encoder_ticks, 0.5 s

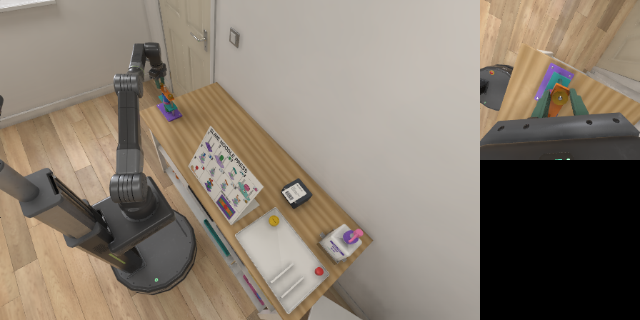R joints -59 71 20 0 89 118, 500 616 948, 0 0 -100, 86 52 0, 37. Torso joints 462. Base. Camera 73 -548 1928, 42 38 -83, 78 -61 11
1372,2858,2270,2049,3059,3393,37,462,0,0,2048

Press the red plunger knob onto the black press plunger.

1386,2762,2356,2030,3053,3296,37,462,0,0,2048
